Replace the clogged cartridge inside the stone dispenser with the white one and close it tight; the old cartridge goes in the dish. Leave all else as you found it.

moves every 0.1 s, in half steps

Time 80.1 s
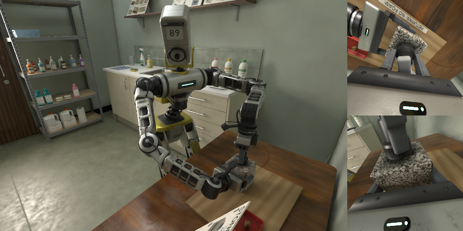C524 R571634406572524565567500426095e474600409 L570617404500600500560499580048e602559469

L498502502500580502500
L498502502500538502500
hold
hold
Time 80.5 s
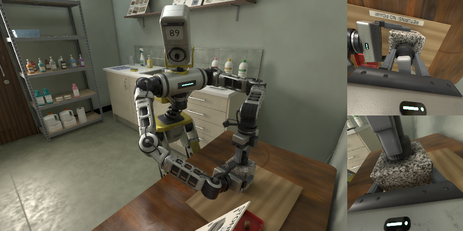C524 R571634406572524565567500426095e474600409 L570617404500600500578499562048e602559469

L500502502502514502500
L500502502502528502500
L500502502500534502500
L500502502500532500500
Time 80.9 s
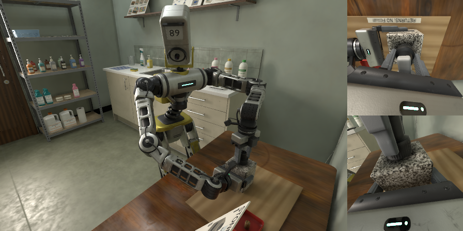C524 R571634406572524565567500426095e474600409 L570617404500600500589500546048e602559469

L500502502500532500500
L500500502500532502500
L500500502502530502500
L500500502502528500500
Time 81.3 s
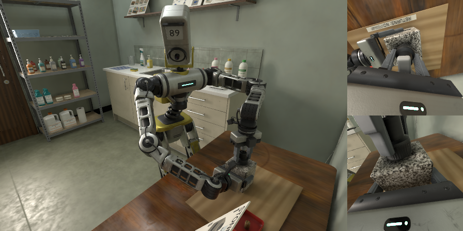C524 R571634406572524565567500426095e474600409 L570617404500600501597500525048e602559469

L500500502500518500500
L500500502500508500500
hold
hold
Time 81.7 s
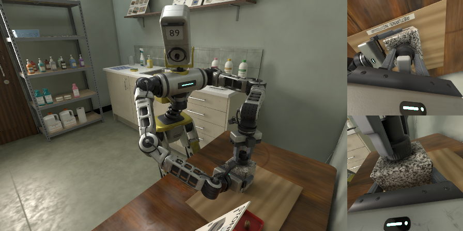C524 R571634406572524565567500426095e474600409 L569617404500600500598500520048e602559469

L500500502502510500500
L500500502502520500500
L500500502500526500500
L500498502500524500500
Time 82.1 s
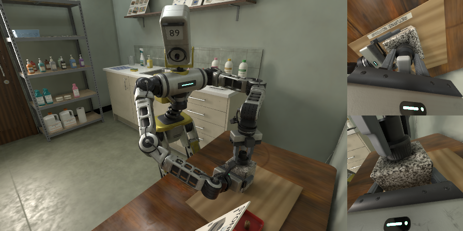C524 R571634406572524565567500426095e474600409 L569617404500600500600500507048e602559469

L500498502500516500500
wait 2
L500500500500504500500
hold
R500500500500500500515 L500500500500504500536
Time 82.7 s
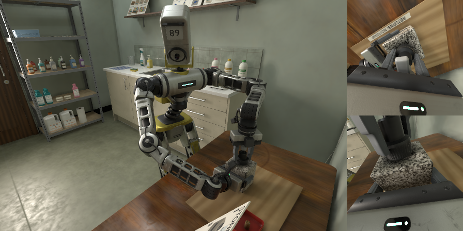C524 R571634406572524565567500426095e474600409 L569617405500600500600500503048e602559469

hold
hold
hold
hold
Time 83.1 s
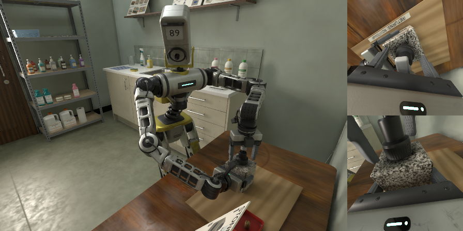C524 R571634406572524565567500426096e474600409 L569617405500600500600500502084e602559469

hold
hold
hold
R487496488 L500478500
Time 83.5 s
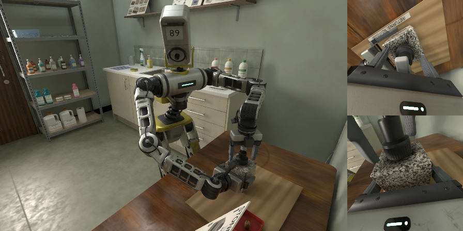C524 R571634406572524565567500426110e474600409 L569617405500600500600500502084e602559469

R464488467 L500442500
R446480451 L500414500
R440476446 L500406500
R444466448 L504414502502496500500
